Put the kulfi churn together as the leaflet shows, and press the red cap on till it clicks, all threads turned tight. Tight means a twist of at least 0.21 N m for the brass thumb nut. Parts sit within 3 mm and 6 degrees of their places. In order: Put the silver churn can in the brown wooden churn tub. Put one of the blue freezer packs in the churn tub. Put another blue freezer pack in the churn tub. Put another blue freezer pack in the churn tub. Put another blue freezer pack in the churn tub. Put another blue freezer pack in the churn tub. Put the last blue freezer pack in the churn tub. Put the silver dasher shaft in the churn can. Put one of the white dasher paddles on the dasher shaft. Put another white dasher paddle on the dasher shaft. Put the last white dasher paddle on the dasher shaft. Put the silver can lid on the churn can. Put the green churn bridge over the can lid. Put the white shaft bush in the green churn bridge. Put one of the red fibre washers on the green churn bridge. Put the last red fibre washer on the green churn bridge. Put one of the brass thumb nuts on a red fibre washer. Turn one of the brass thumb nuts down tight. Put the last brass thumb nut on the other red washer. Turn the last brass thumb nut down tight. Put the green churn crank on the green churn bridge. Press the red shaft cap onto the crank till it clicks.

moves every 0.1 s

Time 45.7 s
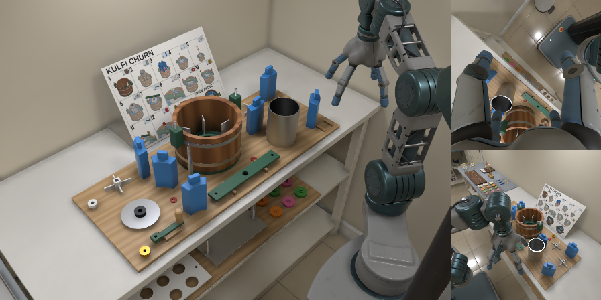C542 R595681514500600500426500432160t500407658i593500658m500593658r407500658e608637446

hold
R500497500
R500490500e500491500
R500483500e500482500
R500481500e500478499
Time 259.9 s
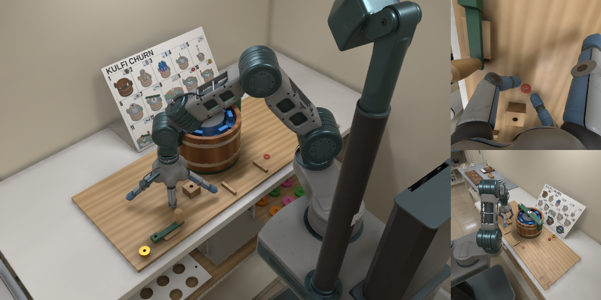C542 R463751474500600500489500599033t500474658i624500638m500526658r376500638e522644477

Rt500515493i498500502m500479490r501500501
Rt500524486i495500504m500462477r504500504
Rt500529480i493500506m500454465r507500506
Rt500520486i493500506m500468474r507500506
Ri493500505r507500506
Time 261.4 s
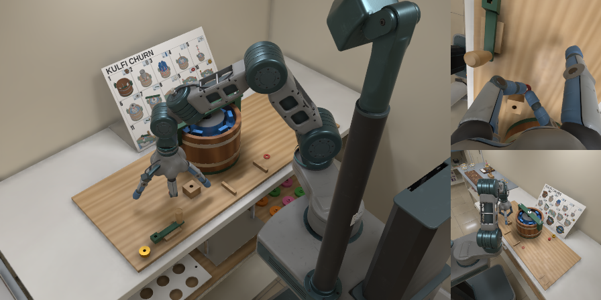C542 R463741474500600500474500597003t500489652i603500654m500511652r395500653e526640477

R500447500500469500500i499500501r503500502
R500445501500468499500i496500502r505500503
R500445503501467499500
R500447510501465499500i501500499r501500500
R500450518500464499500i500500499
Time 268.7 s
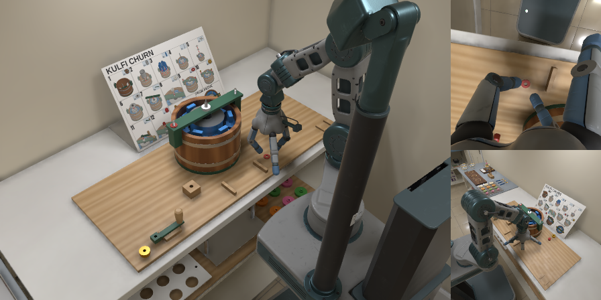C542 R537745521501600500401501488030t500475658i624500638m500525658r376500638e576630487

hold
hold
hold
R500506500
R500512501500501500500
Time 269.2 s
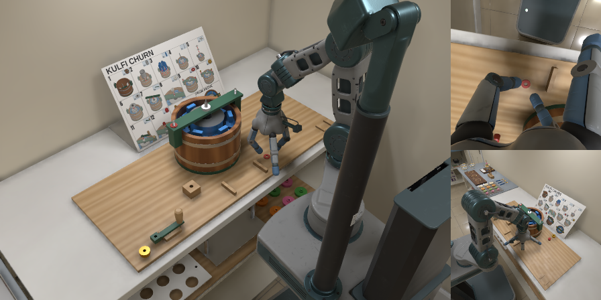C542 R537746521500600500401500488030t500475658i624500638m500525658r376500638e576630487

R500515501
R499514501
R500509500
hold
hold
Rt500506500m500495500
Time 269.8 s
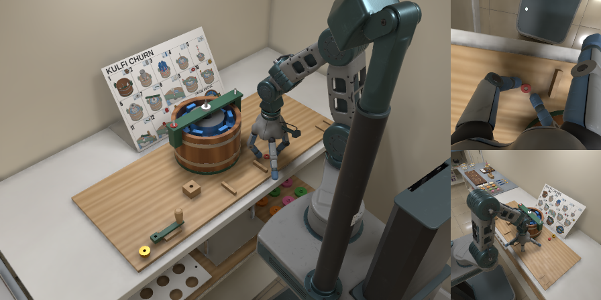C542 R537751521500600500401500489030t500475657i624500638m500525657r376500638e572631490

Rt500505498m500492497
Rt500517491i497500502m500474486r503500503
Rt500529483i494500505m500458472r506500506
Rt500528482i493500506m500463471r507500506
Rt500516490i493500505m500478483r508500506
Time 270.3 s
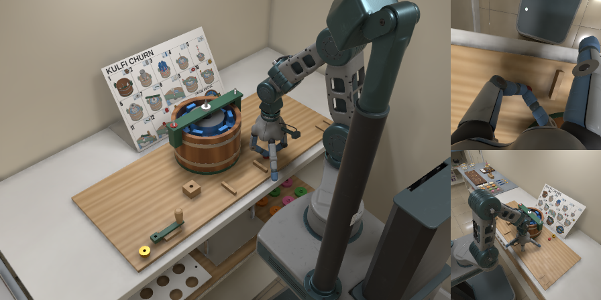C542 R537752521501600500401501489000t500491650i619500642m500503647r381500642e572632491

Rt500491507i505500496m500513510r495500496
Rm500513511
Rt500493506m500511509
Rt500498504
Rt500505497i499500500m500496498r501500500
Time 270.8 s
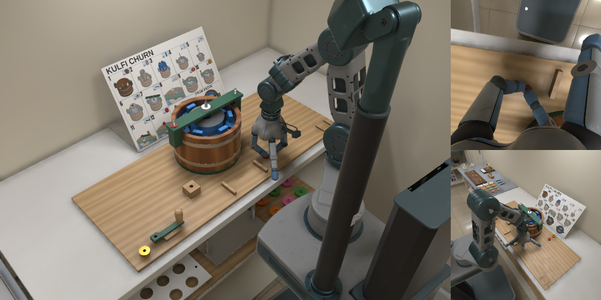C542 R537751521500600500401500489002t500486656i624500638m500507653r376500639e572631490

Rt500517490i496500503m500479486r504500503
R499500500t500521486i493500506m500472479r507500506
R500492500t500515491i493500505m500479485r507500505
R500491500t500493504i498500502m500511506r502500502
Rt500497502i505500496m500504503r495500496
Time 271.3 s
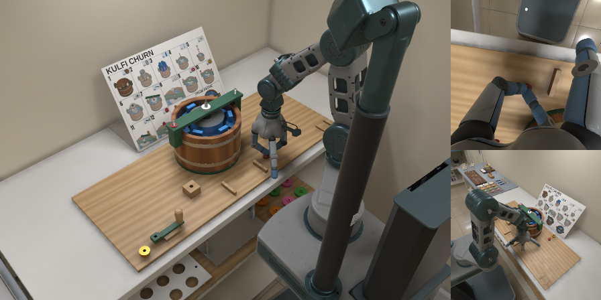C542 R537749521500600500401500489000t500490654i617500644m500504651r384500644e574631489

Rt500505497i501500500m500493496r499500500
Rt500497502i505500495m500507504r494500495
R500497500t500494503m500509504
R500492500t500490503m500514505
R498488499t500490501m500514502
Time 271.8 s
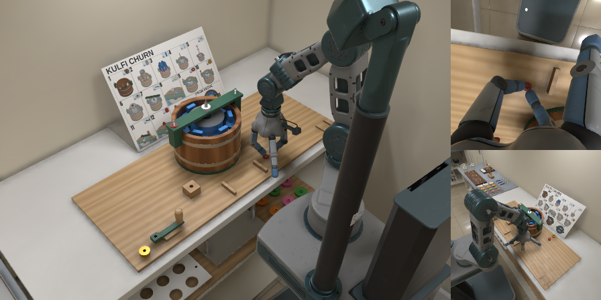C542 R537748521500600500401500489008t500485657i623500639m500512656r377500639e575630488

R496485498t500492500m500511501
R496492499
R498502500t500498500
R500507500
hold
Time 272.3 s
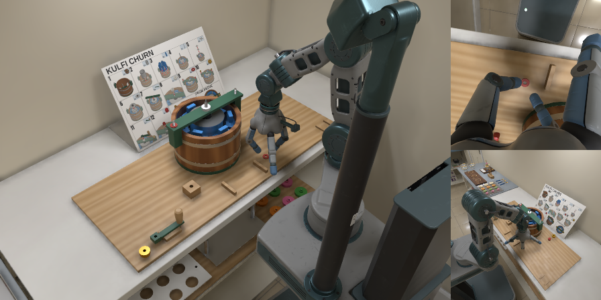C542 R536745521500600500401500489030t500475657i624500638m500524658r376500638e575630487

hold
hold
R501506501
R501512502e496504508
R501515501
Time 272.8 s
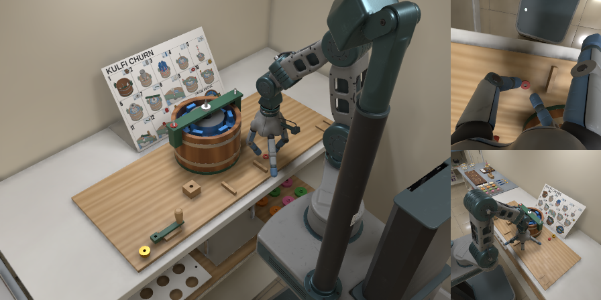C542 R536748521500600500401500489030t500475657i624500638m500524658r376500638e574631489

R501514500
R500509500
hold
hold
Rt500505501m500496501
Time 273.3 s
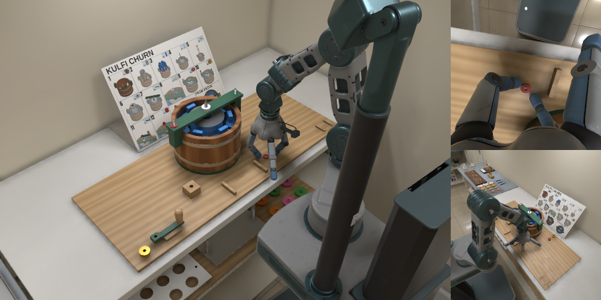C542 R536751521500600500401500489029t500475657i624500638m500524657r376500638e573632490

Rt500506499m500494498
Rt500516492i497500502m500475487r503500503
Rt500528483i494500505m500458472r506500505
Rt500529482i493500506m500461470r507500506
Rt500517489i493500505m500476481r507500506
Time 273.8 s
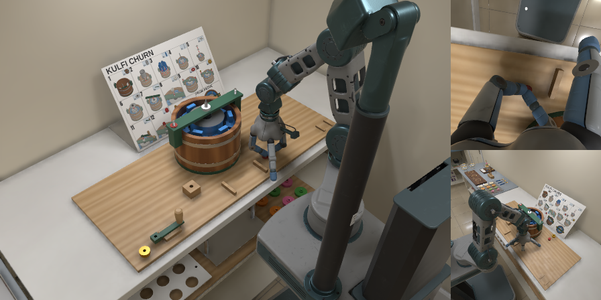C542 R536752521501600500401501489000t500490650i619500642m500503647r381500642e572632491

Ri493500505m500478483r507500505
Rt500491507i507500494m500513510r494500494
Rt500492507m500512510r492500493
Rt500494506
Rt500498503
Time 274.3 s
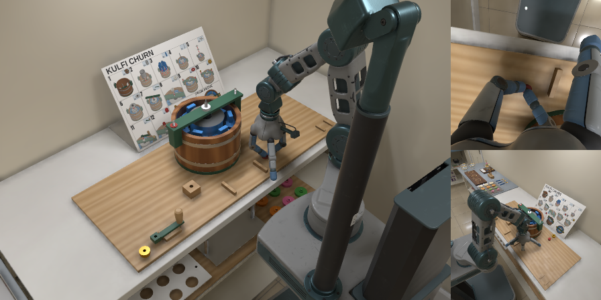C542 R536751521500600500401500489001t500486655i623500639m500506652r378500639e572632491

Rt500507496i498500502m500492496r502500501
Rt500517489i494500505m500478484r507500506
Rt500517489i493500506m500477484
Rt500512493i493500505m500483489r507500505
Rt500494504i504500497m500511506r495500496
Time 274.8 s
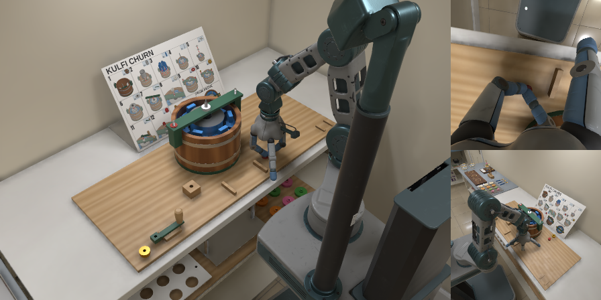C542 R536752521500600500401500489000t500490653i617500644m500503651r383500644e572632491

R500500500t500498502m500504503r494500495
Rt500505497i501500500m500494496r499500500
Rt500514492i494500505m500483489r507500505
Rt500513492r507500505
Ri493500506r507500505
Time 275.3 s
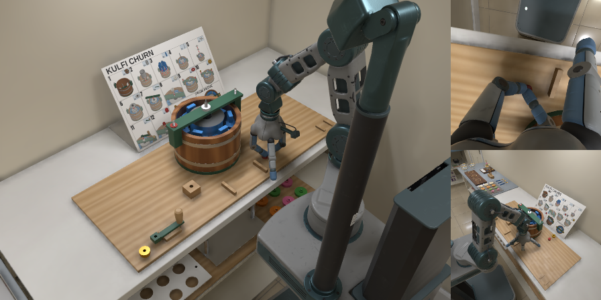C542 R536752521500600500401500489000t500490654i618500644m500503651r383500644e572632491

R500499500t500510494i496500503m500487491
R500494500t500502498i501500499m500498497r498500499
R500490500t500491502i506500495m500513504r492500494
R500488500t500486503i509500492m500521506r489500491
R500490500i509500492
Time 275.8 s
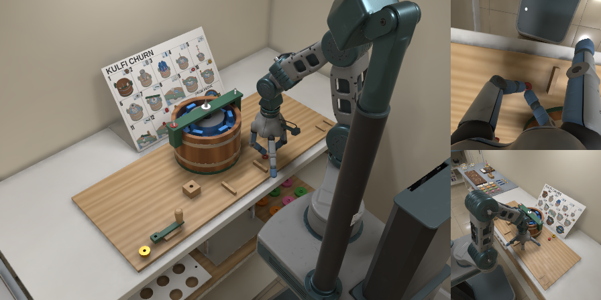C542 R536748521500600500401500489010t500483655i618500644m500512654r381500642e575631489

Ri505500495
R500499500i503500497
hold
hold
R498506499
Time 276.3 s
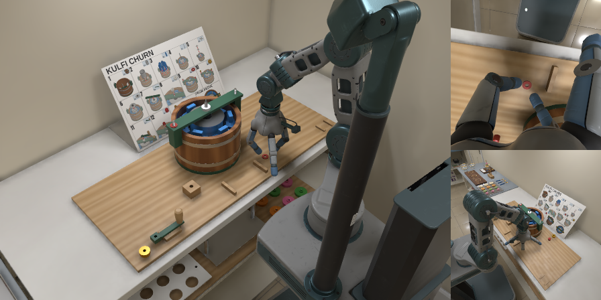C542 R536747521500600500401500489029t500476657i623500638m500524657r376500638e575631488

R497512499
R498515499
R500513500
R501508500
hold
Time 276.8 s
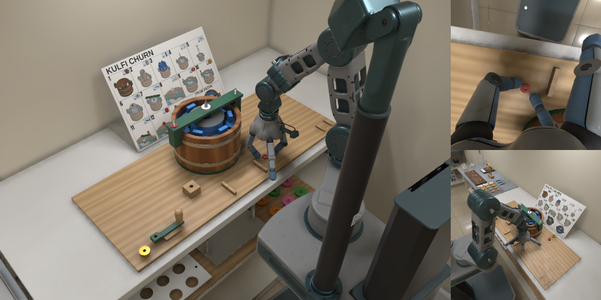C542 R535751521500600500401500489028t500476657i624500638m500524657r376500638e572632491

Rt500501500m500497499r501500501
Rt500506498i495500504m500490496r505500504
Rt500511495i493500506m500482492r507500506
Rt500519490m500470483
Rt500525485i493500505m500465474r507500505
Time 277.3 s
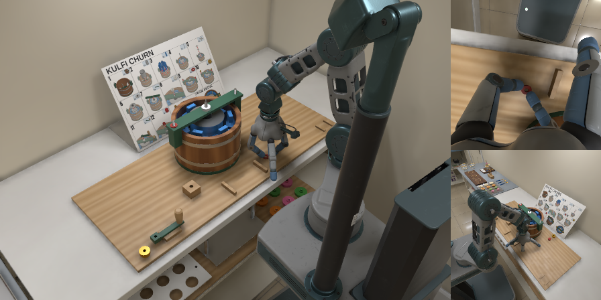C542 R537752521501600500401501489014t500481654i619500642m500513652r381500642e572632491

Rt500520488i493500505m500474480r507500505
Ri493500505m500474480r507500505
Ri493500505r507500505
R498503500i493500505m500474479r507500505
Ri493500504r507500504
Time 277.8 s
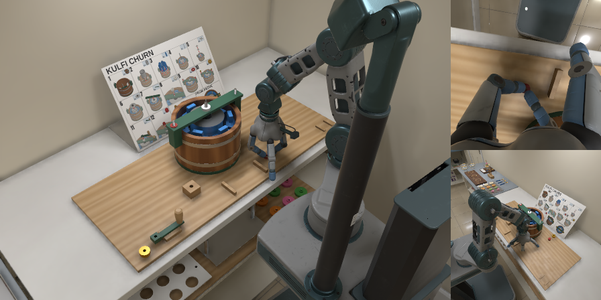C542 R536752521501600500401501489003t500486652i608500650m500508650r391500650e571632491

R498502500i493500504r507500504
R498496500i493500504r508500504
R500488500i493500504r507500504
R508474499500503501500
R516462498500505501500
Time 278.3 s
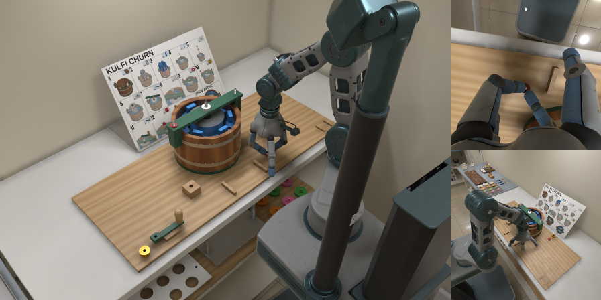C542 R536749521500600500401500489003t500486652i599500655m500508650r401500655e576631487

R517454500500507500500
R512451504499508499500
R497452513499508499500
R483456520499508499500
R472460525500508499500
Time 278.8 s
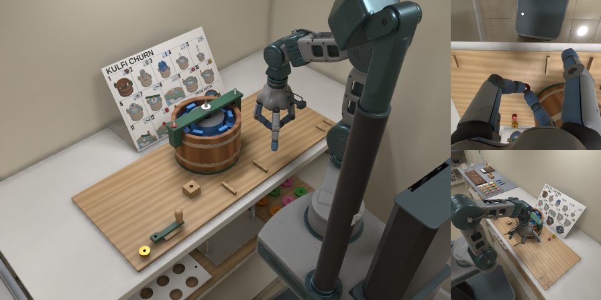C542 R539722525500600500400500504003t500486652i598500656m500508650r402500656e586629479

R468463527500508500500
R466464527500508500500
R466464527500508500500
R466464527500507500500
R466465527500507500500
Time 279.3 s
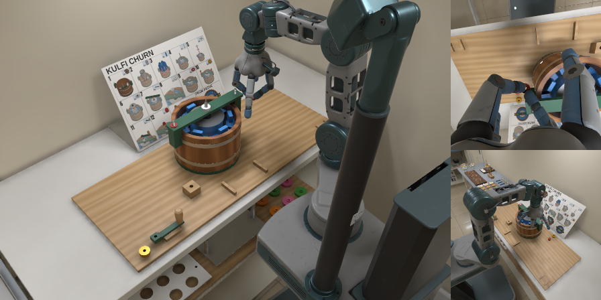C542 R522702539500600500402500518003t500486652i598500656m500508650r402500656e572630488

R468467526500507500500
R471473523500507500500
R482489515501505500500
R492505506
R498508501500501500500
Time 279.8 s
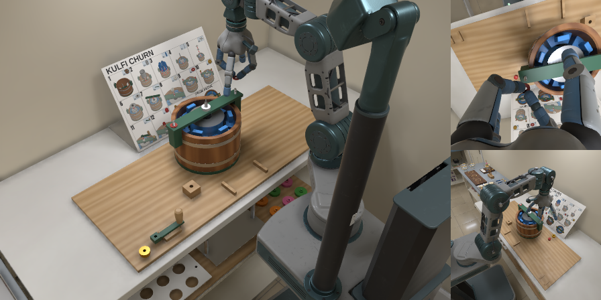C542 R510693549500600500404500527003t500486652i598500656m500508650r402500656e560633497

R500503500
hold
hold
R500506500501500500500
R499513500
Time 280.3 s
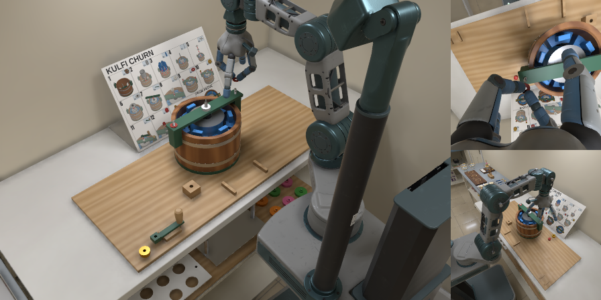C542 R510694549500600500404500528003t500486652i598500656m500508650r402500656e560633496

R499518499
R500519499
R501516500
R501512500
R500506500
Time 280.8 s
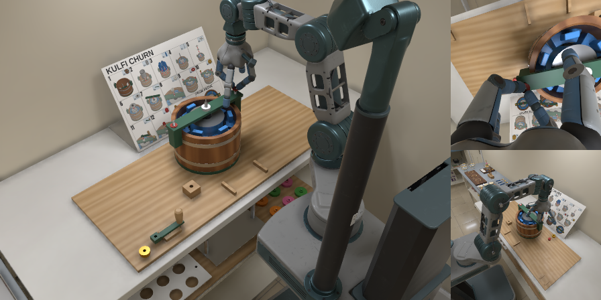C542 R510703549500600500404500528003t500486652i598500656m500508650r402500656e560633497

hold
R500500499
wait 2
Ri501500499m500475480
Rt500511493i508500495m500484489r492500496
Rt500498501i519500489m500503501r485500491
Rt500490505i520500487m500516507r477500484
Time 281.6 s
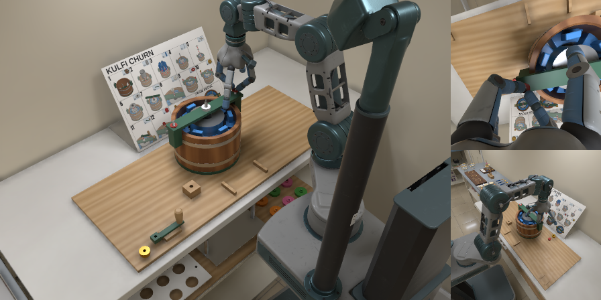C542 R510704549500600500404500528004t500485652i609500650m500509650r393500651e560633497

Rt500488506i514500490m500519508r482500487
Ri510500492r487500490
Rt500496501i508500493m500507502
Ri506500495r496500497
hold
hold
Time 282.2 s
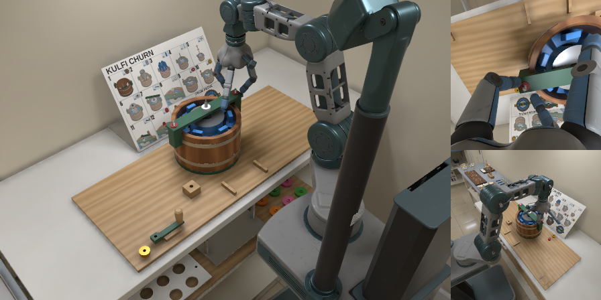C542 R510704549500600500404500528032t500474658i624500639m500526657r376500638e560633497

R500499500
R500493500
R499487498
R497486487500498500500e505499495
R493488474500497500500
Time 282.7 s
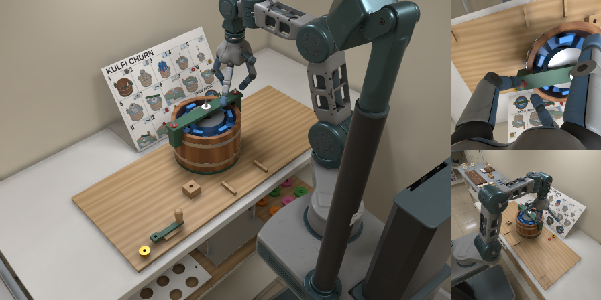C542 R509699545500600501404500526032t500474657i624500638m500526657r376500638e561633495

R490495460500496500500
R485503451500496500500
R484507448499496500500
R485506447499495500500
R486507447499495500500
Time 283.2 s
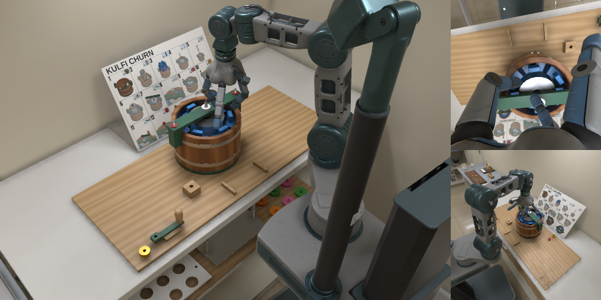C542 R501701519500600501402500519032t500474657i624500638m500526657r376500638e565630486

R484507447499495500500
R483509448499495500500
R482510449499495500500
R481511449499495500500
R480512450499495500500
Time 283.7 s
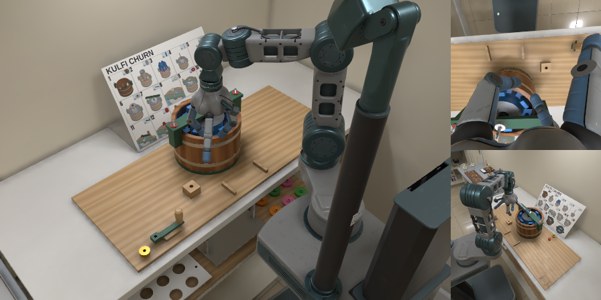C542 R492706492500600501400500510032t500474657i624500638m500526657r376500638e563629481

R478514451499495500500
R477516453499495500500
R475518454500495500500
R474519455500495500500
R473520456499495501500
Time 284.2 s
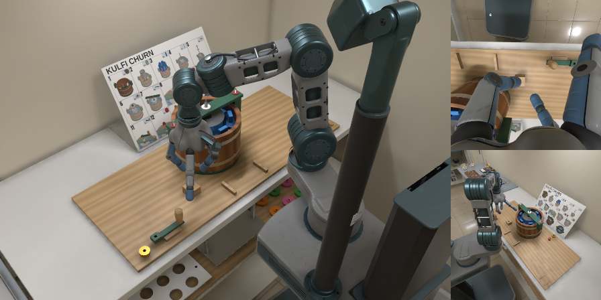C542 R479715467501600501400501501032t500474657i624500638m500526657r376500638e549630476

R472521457499496501500
R472522459499496501500
R471524459500495500500
R470524460500495500500
R470524460499495501500e462514478
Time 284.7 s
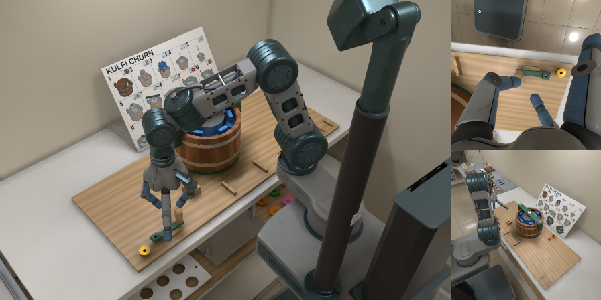C542 R463728445501600501400501493032t500474657i624500638m500526657r376500638e528634466

R470524460499495501500e465517478
R471523461500495501500
R472523464500496501500
R476522468500496501500
R486519481
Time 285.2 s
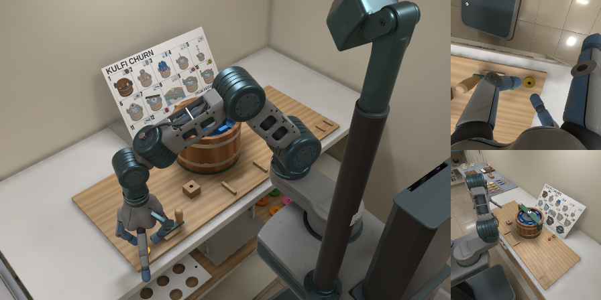C542 R449740426501600501401501485032t500474657i624500638m500526657r376500638e509643453

R494515494499499501500
R499508501
hold
R500500500
hold
hold
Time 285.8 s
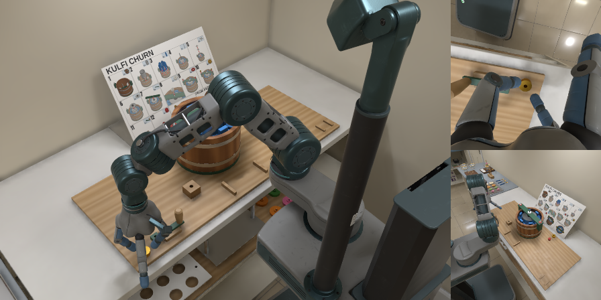C542 R448743425500600500401500484032t500474657i624500638m500526657r376500638e507645452

Rt500497501i499500501m500503501r502500501
Rt500481506i492500507m500519506r509500507
Rt500460506i481500514m500544506r519500514
Rt500446501i474500517m500559501r526500517
Rt500451495i476500514m500552495r523500514
hold
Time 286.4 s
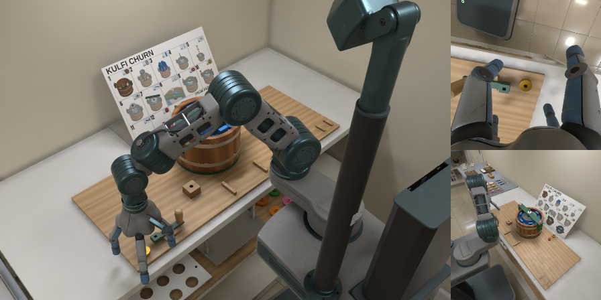C542 R448743425500600500401500485139t500420662i601500654m500579662r399500654e507645452

Rt500486496
Ri497500501r503500501
hold
Rt500505500i502500498m500499499r497500498
Rt500524506i483500505m500480506r515500505
Rt500536507i480500506r520500506
